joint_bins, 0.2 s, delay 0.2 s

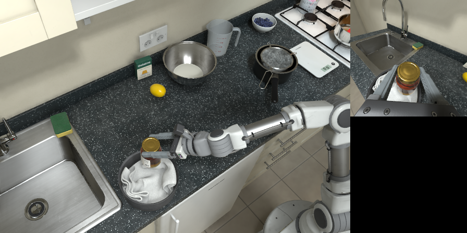R joints 24 32 84 105 88 -32 71, 520 382 203, 69 52 -50, 60 -80 0, 58. Torso joints 173. Camera 76 655 1059, 46 -38 -80, -59 -81 5

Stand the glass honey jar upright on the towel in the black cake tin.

122 139 122 138 96 121 154 154 128
